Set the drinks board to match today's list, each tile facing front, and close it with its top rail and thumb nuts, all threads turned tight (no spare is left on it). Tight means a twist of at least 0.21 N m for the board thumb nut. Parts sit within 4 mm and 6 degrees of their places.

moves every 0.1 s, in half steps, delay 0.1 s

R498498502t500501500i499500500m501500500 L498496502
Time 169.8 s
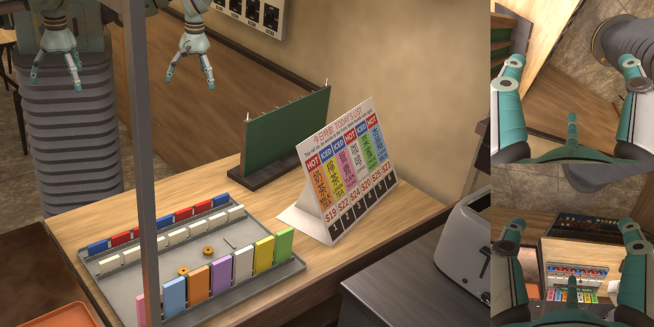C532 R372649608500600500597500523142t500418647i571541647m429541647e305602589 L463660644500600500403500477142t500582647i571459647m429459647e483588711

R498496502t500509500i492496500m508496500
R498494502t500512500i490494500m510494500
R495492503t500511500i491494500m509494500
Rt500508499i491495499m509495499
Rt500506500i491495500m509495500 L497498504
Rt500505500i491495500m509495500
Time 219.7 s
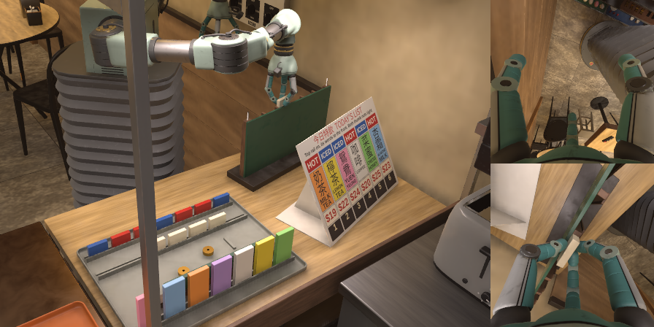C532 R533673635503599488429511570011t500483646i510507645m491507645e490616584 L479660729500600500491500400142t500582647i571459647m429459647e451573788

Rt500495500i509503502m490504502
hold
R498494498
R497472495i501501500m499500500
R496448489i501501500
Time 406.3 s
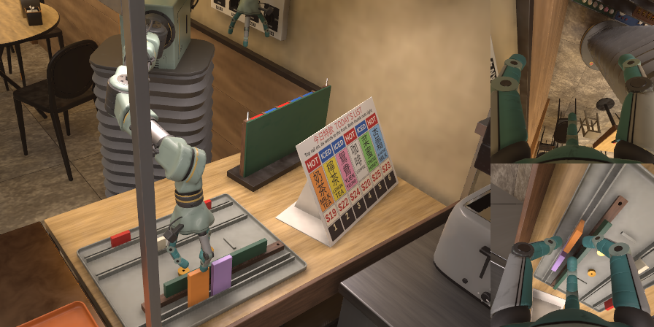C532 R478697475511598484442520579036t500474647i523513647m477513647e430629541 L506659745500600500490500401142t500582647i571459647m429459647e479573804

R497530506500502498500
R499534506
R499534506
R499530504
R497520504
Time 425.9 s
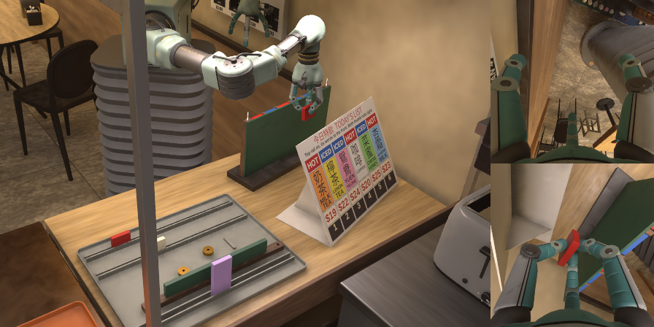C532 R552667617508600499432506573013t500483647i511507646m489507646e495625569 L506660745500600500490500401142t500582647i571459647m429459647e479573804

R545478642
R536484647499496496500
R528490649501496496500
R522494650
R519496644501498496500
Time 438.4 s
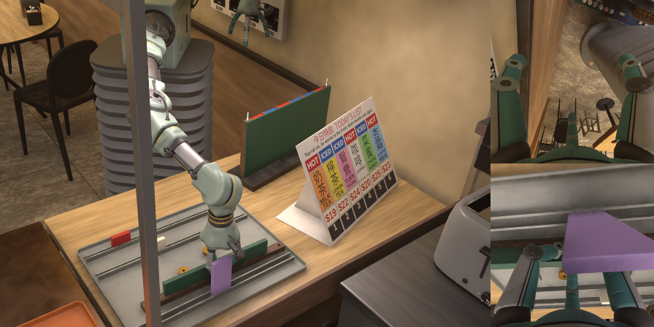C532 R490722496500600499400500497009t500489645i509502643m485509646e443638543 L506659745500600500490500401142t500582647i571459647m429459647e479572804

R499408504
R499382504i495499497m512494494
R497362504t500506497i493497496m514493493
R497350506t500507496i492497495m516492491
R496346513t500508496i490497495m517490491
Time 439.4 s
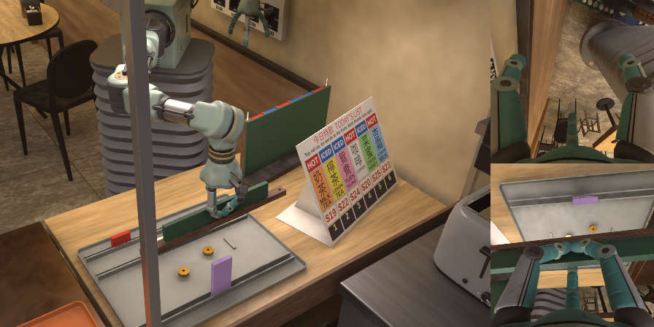C532 R489678502500600500400500496007t500490644i508501643m486509647e431625541 L506659745500600500490500401142t500582647i571459647m429459647e479572804

R472418631504496503500e449500501
R473432639504496503500e457504502
R474440646504496503500t500506497i490501496m516488490e469502501
R477446648504494503500e482500499
R485450652504494503500
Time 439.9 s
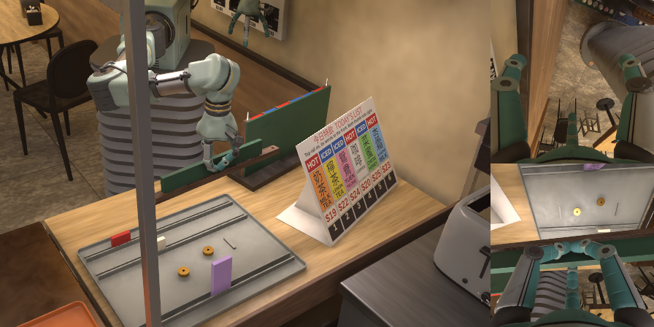C532 R485662525499600500400499494007t500490644i508501643m486509647e421625542 L506659745500600500490500401142t500582647i571459647m429459647e479573804

R495454652506494503500
R509460654506494503500i490502496
R521466652506494503500
R536472651503494505500
R546476649503494505500e605480505
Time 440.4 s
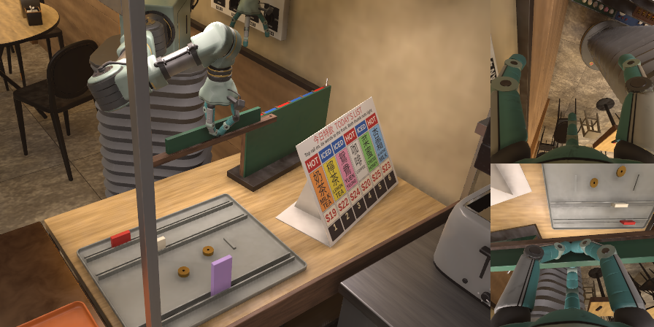C532 R486654553498600502401498490007t500490644i508501643m485509647e424624541 L506659745500600500490500401142t500582647i571459647m429459647e479573804

R559482645503494505500i489503495m516488490
R570486641504494503500
R577492636
R582494633504496501500
R584496631506496501500
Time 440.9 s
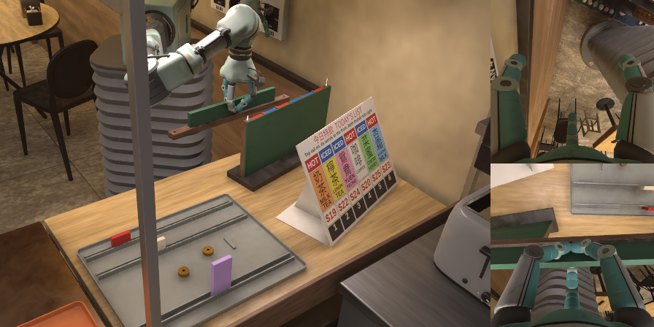C532 R498651580495600503401496486007t500490644i507501643m485508647e446620543 L506660745500600500490500401142t500582647i571459647m429459647e479572804

R586496629506494501500
R586498629e644494569
R586496629504496501500e638490578
R587496628502496500500e633488587
R587496628
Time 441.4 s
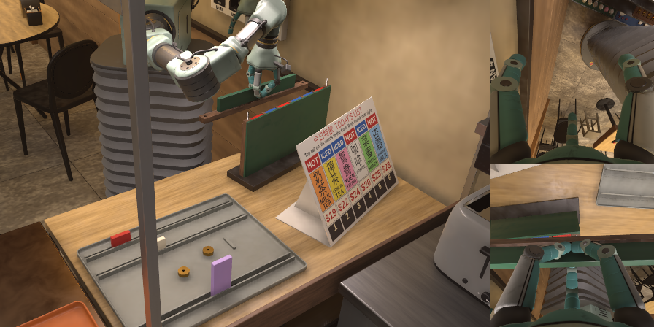C532 R515651604494600506402495483007t500490644i507501643m485508647e474619553 L506660745500600500490500401142t500582647i571459647m429459647e479573804

R587496628502498500500
R587498628502498500500i489504496
R583496623
R577498614
R559504588
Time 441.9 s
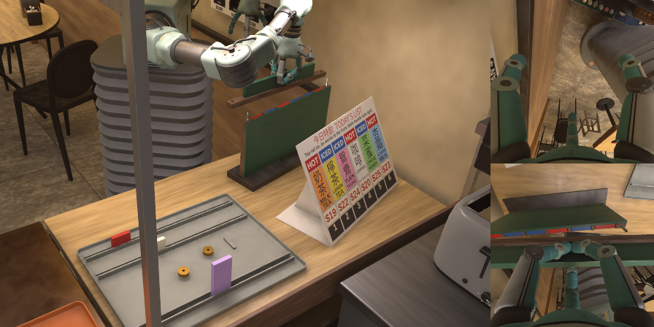C532 R531651625493600506402494482007t500490644i507501643m485508647e497618572 L506660745500600500490500401142t500582647i571459647m429459647e479573804

R538512560
R519512532
hold
hold
R498498500
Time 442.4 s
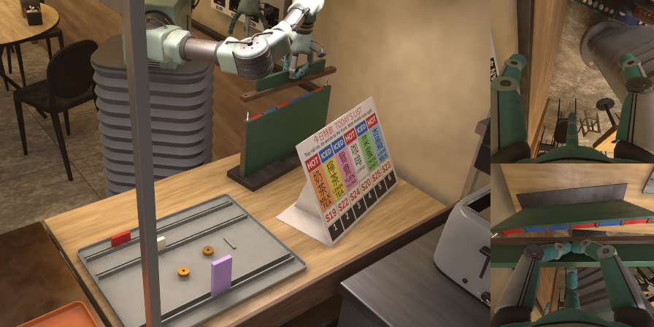C532 R541653640493600506402494481007t500490644i507502643m485508647e506618583 L506660745500600500490500401142t500582647i571459647m429459647e479573804

Ri489504496m517488489
hold
hold
hold
Ri492497495m518491490
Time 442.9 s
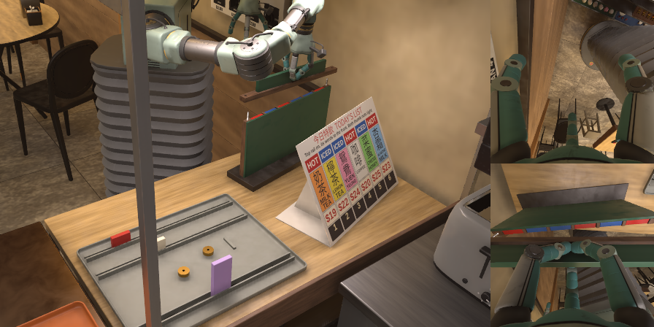C532 R541653640493600507402495481007t500490644i507502643m484508647e506618583 L506660745500600500490500401142t500582647i571459647m429459647e479573804

R497498495
hold
R497498495
Ri490500495m515489490
hold
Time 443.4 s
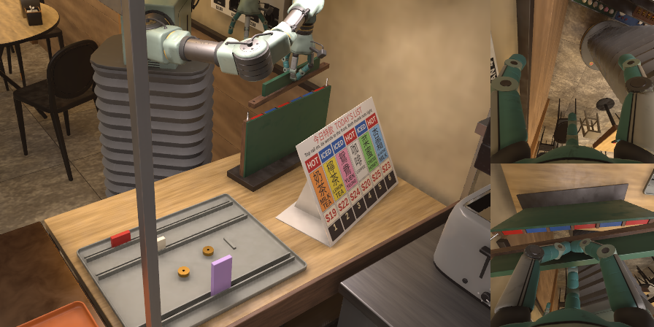C532 R541654640493600507402495481007t500490644i508500643m486510647e505618583 L506660745500600500490500401142t500582647i571459647m429459647e479573804

hold
R496502497500504500500
R496508497500506500500t500507496m515488491
R496514497500510500500
R496516497500510500500
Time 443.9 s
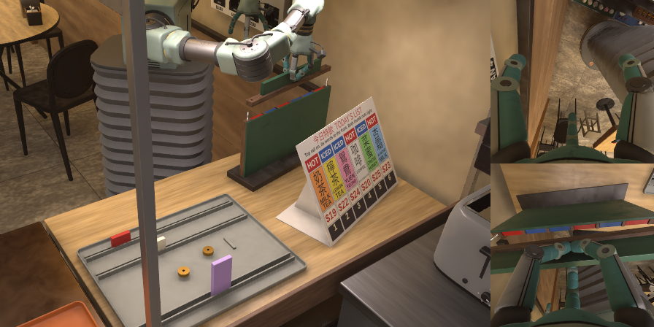C532 R541654639493600507402494482007t500490644i508500642m486509646e505619582 L506660745500600500490500401142t500582647i571459647m429459647e479573804

R496516497500512500500
R496514497500510500500i490501495m515488490
R496510497500508500500
hold
hold
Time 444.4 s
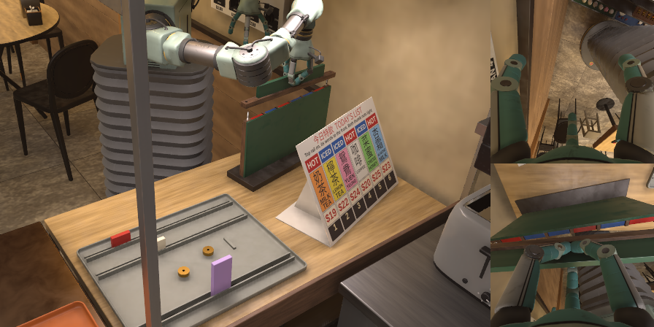C532 R541658639493600507401494489007t500490644i508501642m485509647e505622582 L506660745500600500490500401142t500582647i571459647m429459647e479573804

hold
hold
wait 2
Ri490502495m515487490
hold
hold
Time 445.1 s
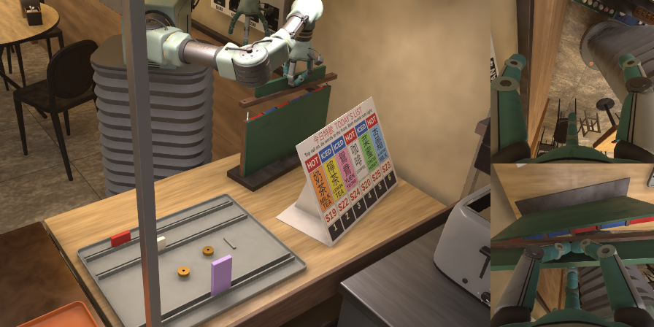C532 R541658639493600507401494490007t500490644i507501642m485509647e505622581 L506660745500600500490500401142t500582647i571459647m429459647e479573804

hold
hold
hold
hold
hold
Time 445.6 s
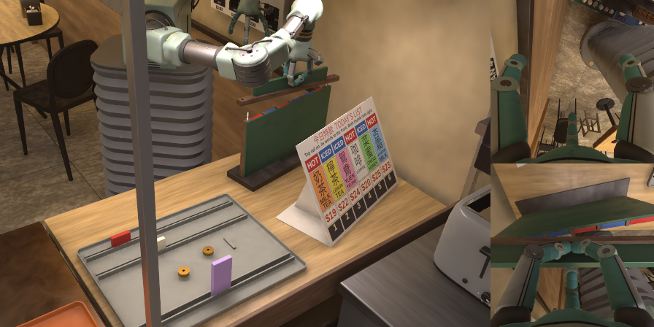C532 R541658639493600507401494490007t500490644i507501642m484508647e505622581 L506660745500600500490500401142t500582647i571459647m429459647e479573804

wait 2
R498498498502500500500
R498498498504498503500
R498498498506494503500
R496498497504492501500
R496498497504490499500i490502497
R496498499503488496500
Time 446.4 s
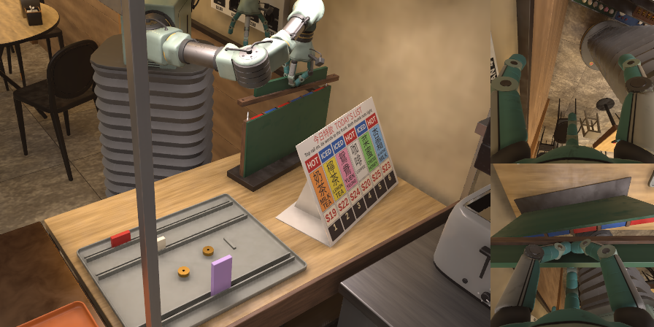C532 R541658639492599509401493488007t500490644i507501642m484508647e505623581 L506660745500600500490500401142t500582647i571459647m429459647e479573804

R496498499502488498500
R496498499500486498500
R498498500500488500500
R498496500500488500500t500506497i492498495m518491490
hold
